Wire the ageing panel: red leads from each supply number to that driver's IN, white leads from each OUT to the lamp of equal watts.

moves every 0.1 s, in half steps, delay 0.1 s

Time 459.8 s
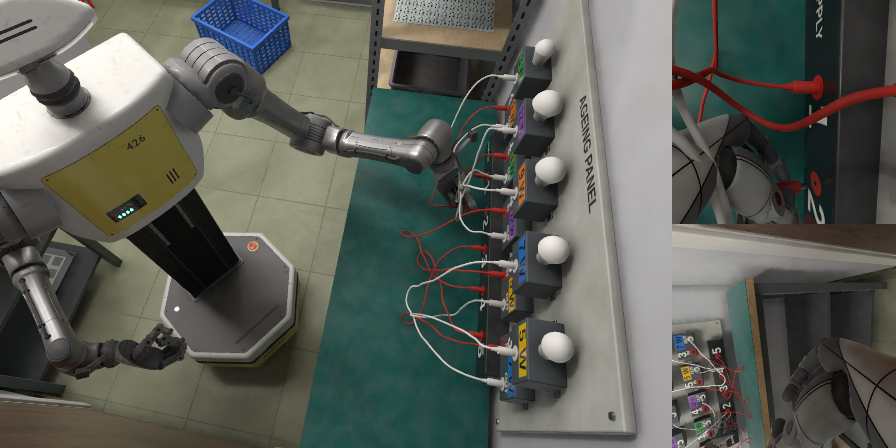C564 R401750300577468555558570458011t517532622i518570623m507547580r489543571e300721354 L586744380551534421496409458001t518462622i519440624m507451567r489453560e478728433

hold
Lr500500501
L502496499502498499500
L503496498501498497500
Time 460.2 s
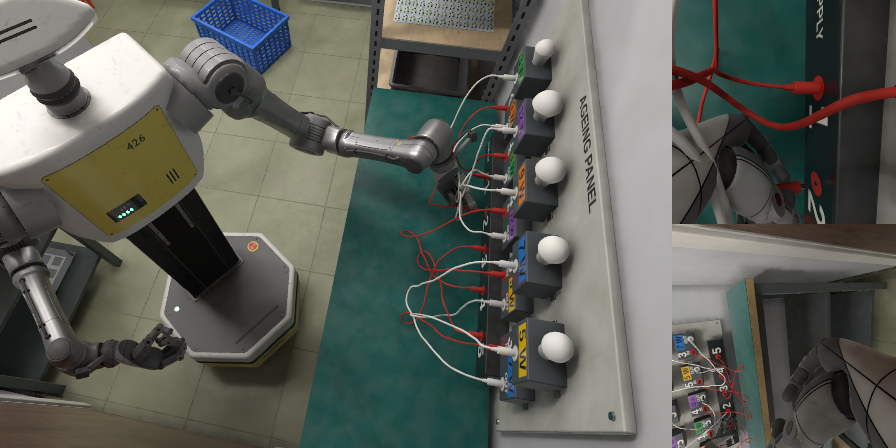C564 R401750300577468555558570458011t517532622i518570623m507547580r489543571e300721354 L586744380551534421496409458001t517463622i519440624m507451567r489453560e478728433

L506498499501498497500
L506498499499498498500
L506498499499498498500
L506498499
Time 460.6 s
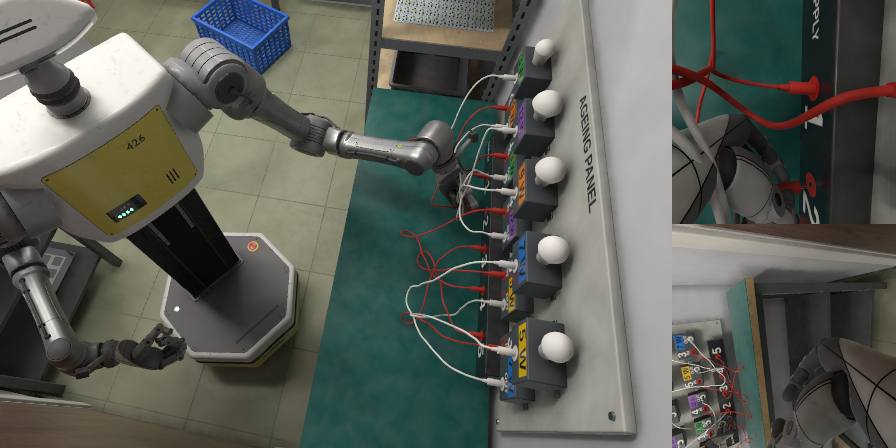C564 R401750300577468555558570458011t517532622i518570623m507547580r489543571e300721354 L588743380553533422495409458001t517463622i519440624m507451567r489453561e479729431

L506496499
L506496499
hold
hold
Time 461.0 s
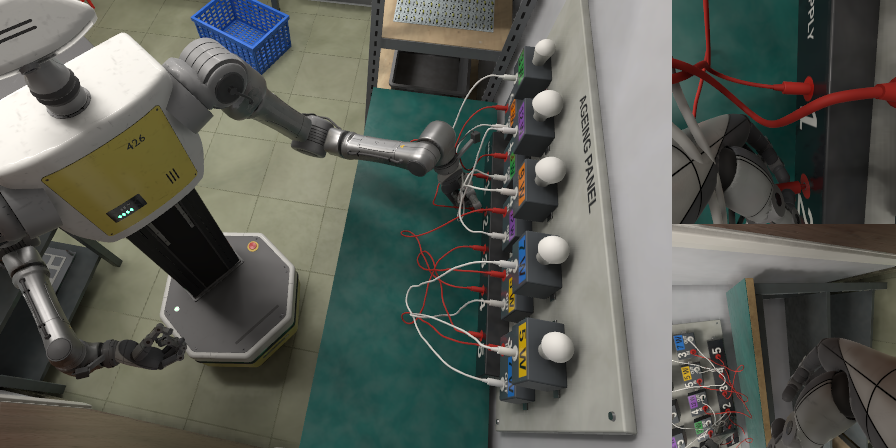C564 R400750300577468555558570458011t517532622i518570623m507547580r489543571e300721354 L590743380553533422495409458001t518463622i519440624m507451567r489453561e480728431

Lt501492498i501507497
Lt501486495i502514493m500500502r500501501
Lt503476490i505522486
Lt504467483i507530477
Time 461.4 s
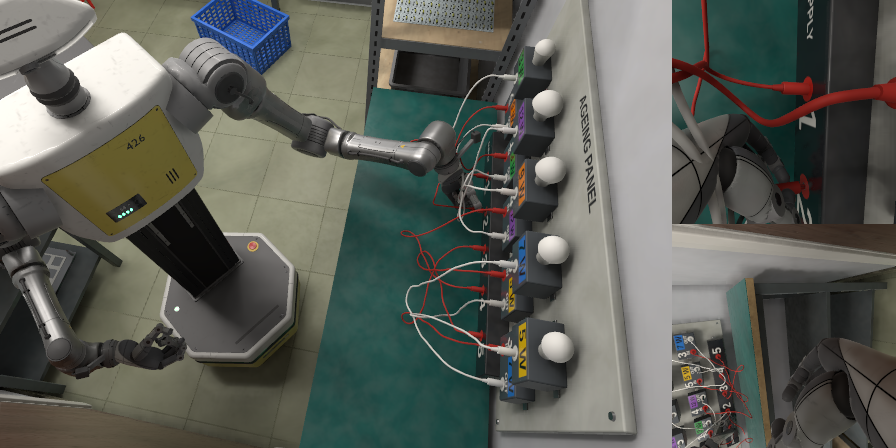C564 R400750300577468555558570458011t517532622i518570623m507547580r489543571e300721354 L590743380553533422495409458000t518462622i519440624m507451568r489454561e480728431

L502498499t505464480i508531474m499500500
L506498499t505464479m500500499r500499499
L511498498t505464480i508532474
L514498496t505465480m500500499
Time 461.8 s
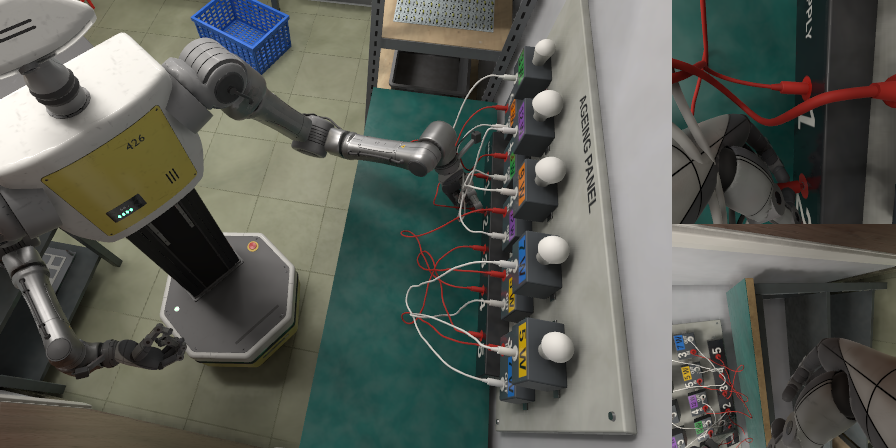C564 R400750300577468555558570458011t517532622i518570623m507547580r489543571e300721354 L590743380553533422494409458000t518461622i519440623m507451569r489454561e480728430

L517498497t505465480
L517498497t505465480
L515498498t505465480
Lt505465480
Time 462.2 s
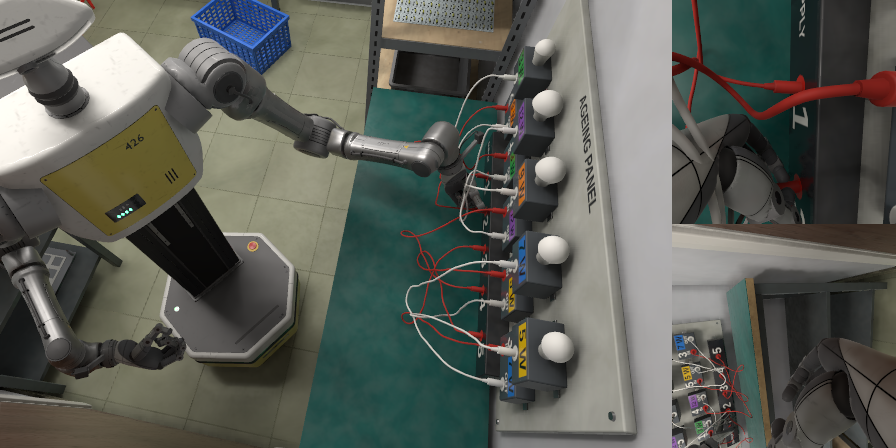C564 R400750300577468555558570458011t517532622i518570623m507547580r489543571e300721354 L592743379553533422495409458000t518461622i519440623m507452568r489453561e482727430

Lt505465480
Lt505465480
Lt505465480
Lt503472486i506526482
Lt501490496i502510495
L511498498t500501500i500500501
L508498497i500499500
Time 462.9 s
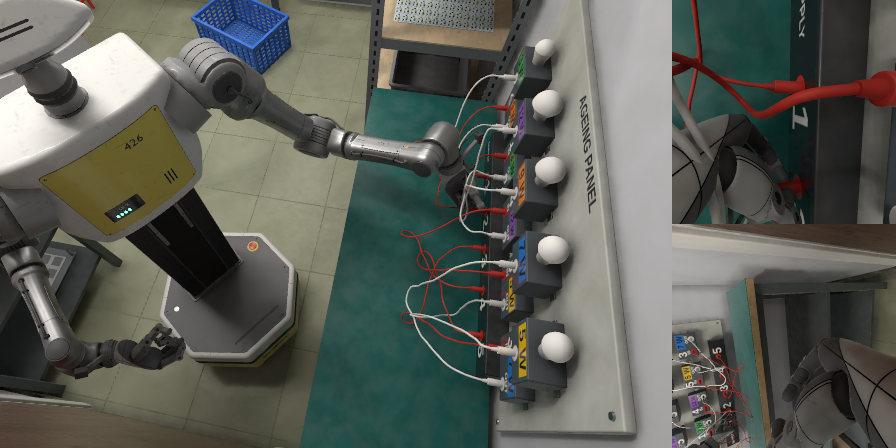C564 R400750300577468555558570458011t517532622i518570623m507547580r489543571e300721354 L592743379553533422494409458000t518462622i519440623m507452568r489453561e482727430

L499498498t500501500i500499500
L488498500t500501500i500498500
L483498506t500503500i500497500
L476498517t499507500i499491500m500501504r500501503
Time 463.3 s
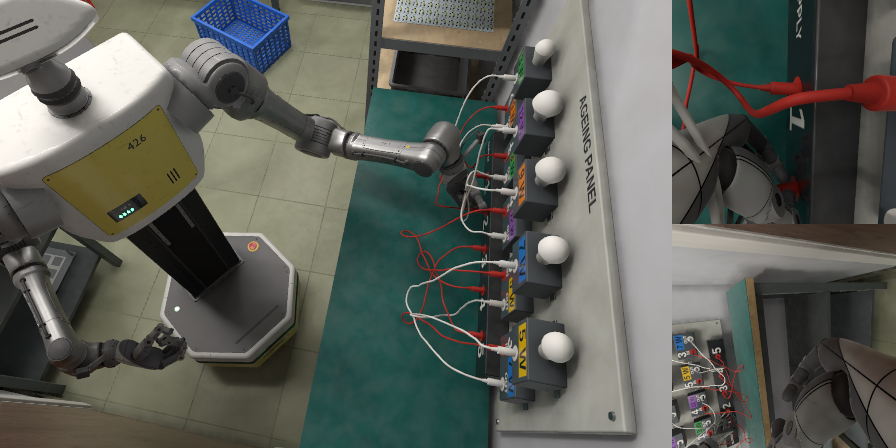C564 R401750300577468555558570458011t517532622i518570623m507547580r489543571e300721354 L592743380553533422495409458003t517464622i519438624m507452568r489453561e481728430

L468498529t499507500i499492500m500501507r500503506e474502530
L461502536t499503500i499495500m500502508r500503507
L455506537t500499500m500500507r500502507
L450510533m500500505
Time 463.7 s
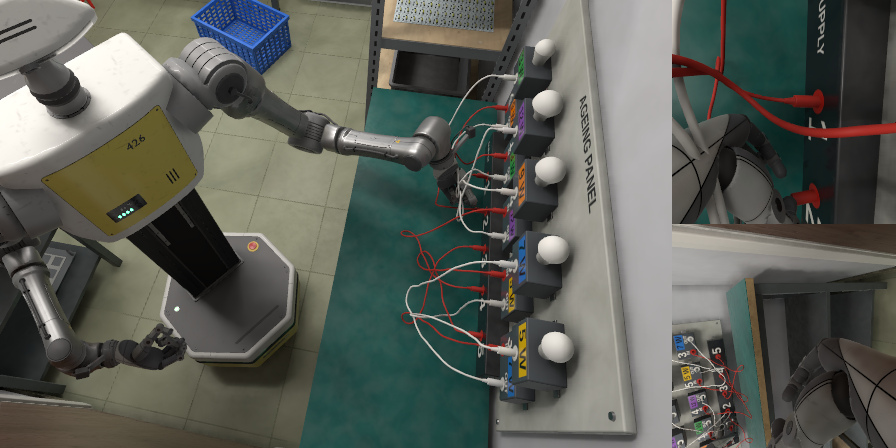C564 R401750300577468555558570458011t517532622i518570623m507547580r489543571e300721354 L586744385553533422495409458012t516470622i518430624m507453574r489456566e476729435

L442510529r500500503
L431508521m500500502
L422502515503502501500r500500501
L412498505509502499500e427508522
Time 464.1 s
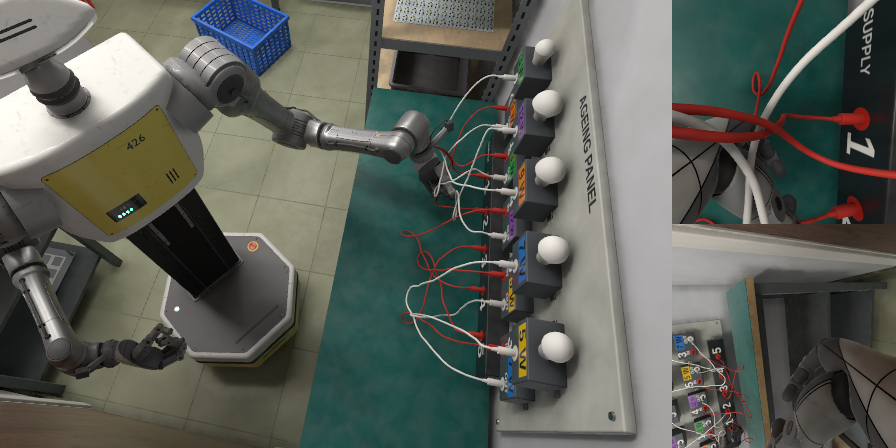C564 R401750300577468555558570458011t517532622i518570623m507547580r489543571e300721354 L574746391553533422495409458010t517468622i518430624m507453579r489456571e463731440

L405494498514500496500t500502500i500499500e423508517
L403486494520500495500t499505500i499495500
L405482491526500496500t499509500i499492500
L414480490530502495500t498511500i498490500
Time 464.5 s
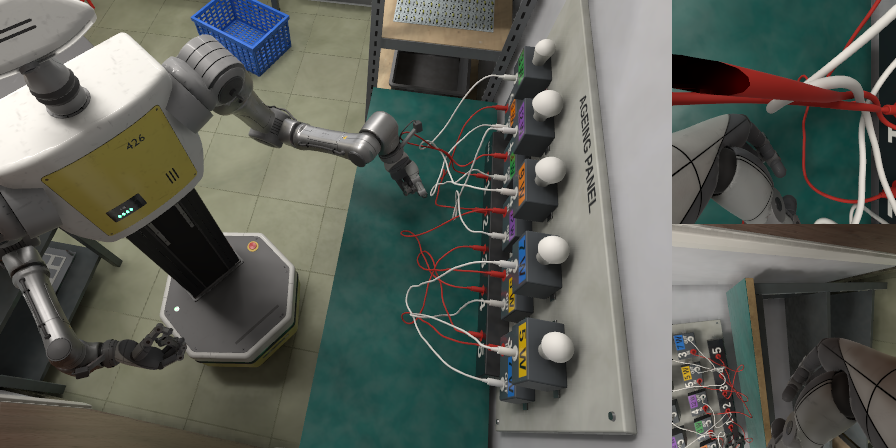C564 R400750300577468555558570458011t517532622i518570623m507547580r489543571e300721354 L554745392554540426493414449013t516470622i518429624m507453580r489456571e447733444

L428480490530502495500t499509500i499491500
L448484492523500495500e482498504
L468490494515500498500e491498505
L486494497e498498501
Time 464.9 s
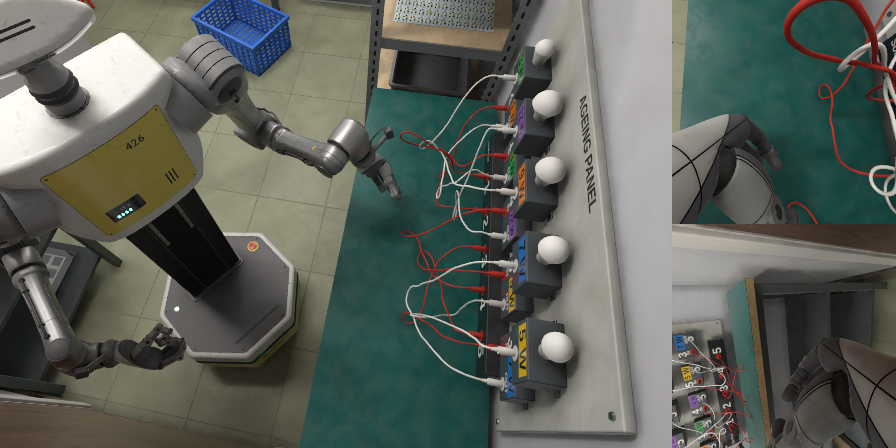C564 R400750300577468555558570458011t517532622i518570623m507547580r489543571e300721354 L537742391556553436490428431030t515481622i516417624m507453580r489456571e438733444

hold
hold
hold
L498500501502500499500
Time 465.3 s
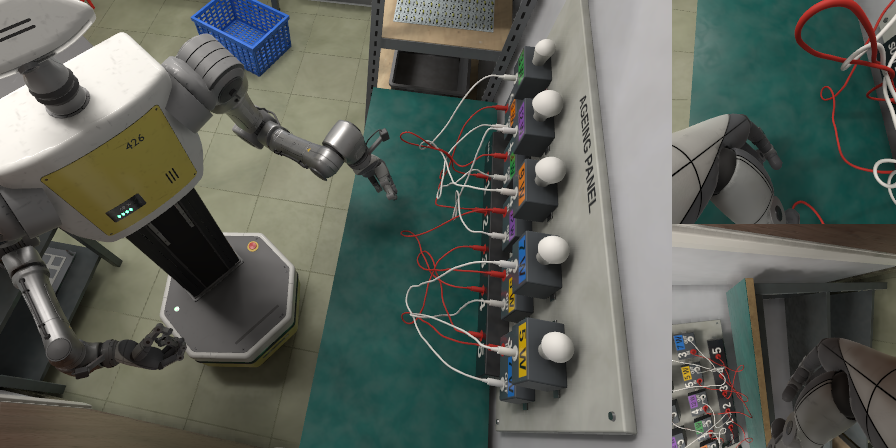C564 R400750300577468555558570458011t517532622i518570623m507547580r489543571e300721354 L536741391556554437490429430030t514481622i516417624m507453580r489456571e438733444

hold
hold
L499498498
hold
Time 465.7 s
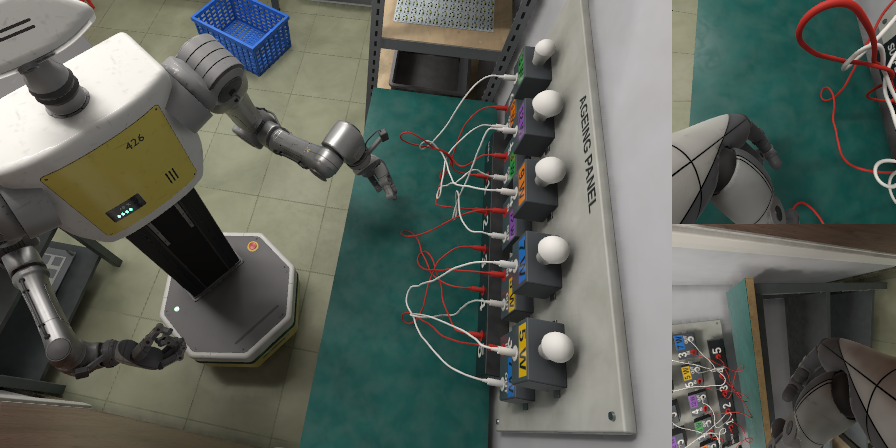C564 R400750300577468555558570458011t517532622i518570623m507547580r489543571e300721354 L536741391556554437489430430030t514481622i516417624m507453580r489456571e438733444

hold
L500500500
hold
hold
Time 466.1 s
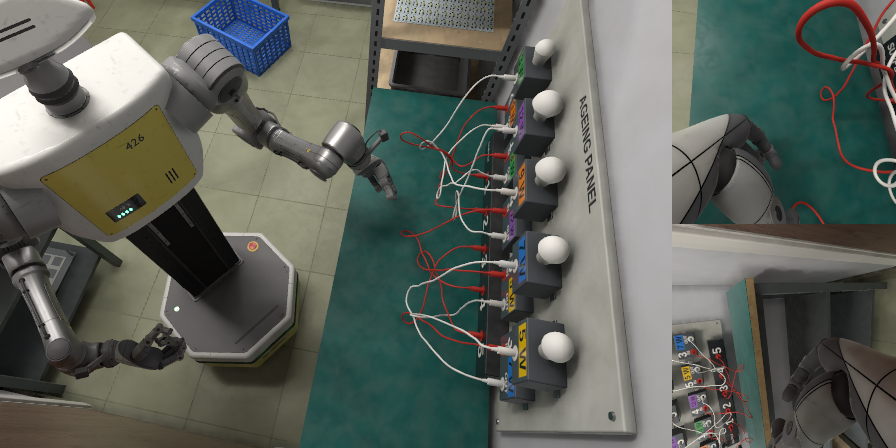C564 R400750300577468555558570458011t517532622i518570623m507547580r489543571e300721354 L536741391556554437489430430030t514481622i516417624m507453580r489456571e438733444

hold
hold
hold
hold
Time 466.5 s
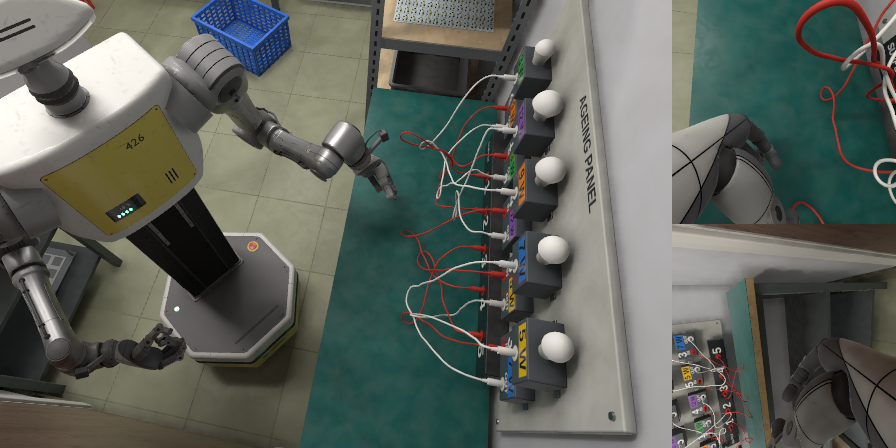C564 R400750300577468555558570458011t517532622i518570623m507547580r489543571e300721354 L536741391556554437489430430030t514481622i516417624m507453580r489456571e438733444

done
